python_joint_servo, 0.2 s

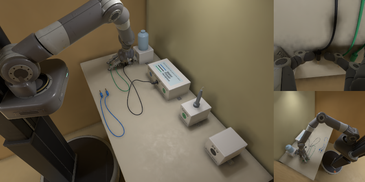R joints -23 67 33 89 -42 30 -129, 440 503 6, -9 28 -96, -99 -13 5, 23, tips 0 -24 158, 30 124 157, 0 22 160, -30 124 157. Torso joints 893. Base. Camera 441 -551 816, 5 69 -72, 99 -11 -3
arm.servo_j([-0.396, 1.177, 0.578, 1.556, -0.729, 0.517, -2.246])
arm.gripper.move(0.023)
arm.move_thumb(0.000, -0.024, 0.158)
arm.move_index(0.030, 0.124, 0.157)
arm.move_middle(0.000, 0.022, 0.160)
arm.move_ring(-0.030, 0.124, 0.157)
torso.move(0.893)
base.move(0.000, 0.000, 0.000)

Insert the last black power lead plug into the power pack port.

arm.servo_j([-0.396, 1.181, 0.578, 1.554, -0.729, 0.516, -2.246])
arm.gripper.move(0.022)
arm.move_thumb(0.000, -0.023, 0.158)
arm.move_middle(0.000, 0.020, 0.160)
arm.move_ring(-0.030, 0.124, 0.158)
